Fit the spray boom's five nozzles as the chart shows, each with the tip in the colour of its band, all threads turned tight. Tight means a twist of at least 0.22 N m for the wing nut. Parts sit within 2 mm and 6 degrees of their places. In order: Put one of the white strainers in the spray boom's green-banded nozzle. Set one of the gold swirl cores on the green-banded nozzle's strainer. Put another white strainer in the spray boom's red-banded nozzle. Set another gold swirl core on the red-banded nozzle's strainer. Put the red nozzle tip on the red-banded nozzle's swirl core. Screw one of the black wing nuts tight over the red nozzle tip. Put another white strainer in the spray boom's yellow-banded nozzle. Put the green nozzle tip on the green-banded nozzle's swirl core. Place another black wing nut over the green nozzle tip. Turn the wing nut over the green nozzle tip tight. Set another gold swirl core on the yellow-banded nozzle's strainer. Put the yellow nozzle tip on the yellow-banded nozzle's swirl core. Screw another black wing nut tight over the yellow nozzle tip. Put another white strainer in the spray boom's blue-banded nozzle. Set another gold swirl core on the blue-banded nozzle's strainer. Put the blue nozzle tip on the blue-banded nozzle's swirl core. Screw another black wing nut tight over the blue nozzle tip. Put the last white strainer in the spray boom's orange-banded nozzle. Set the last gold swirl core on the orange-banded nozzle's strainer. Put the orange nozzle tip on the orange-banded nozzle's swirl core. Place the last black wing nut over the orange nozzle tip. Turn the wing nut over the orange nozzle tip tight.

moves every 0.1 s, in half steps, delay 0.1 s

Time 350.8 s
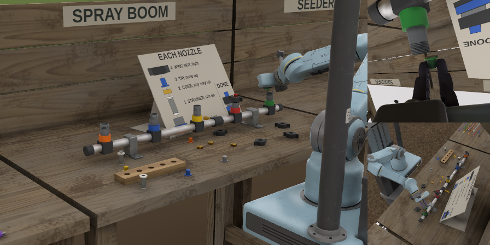C515 R578597757470547583406500466012e653548666

R509506503
R508508503
R504508501
R500508500
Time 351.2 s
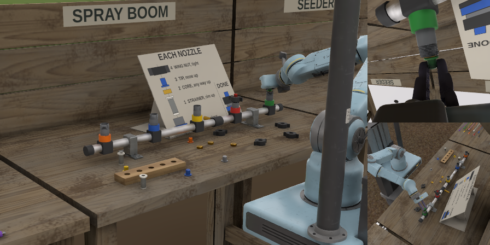C515 R581599758470547583406500466012e654549666

R498506499
R498508499
hold
hold
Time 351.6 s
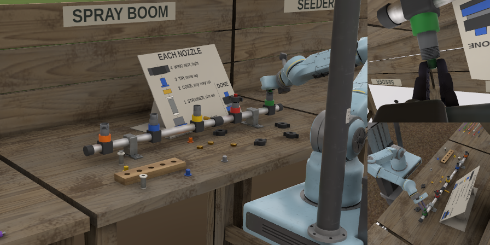C515 R581599758470547583406500466012e655550666

R500500500500500500500
hold
hold
hold
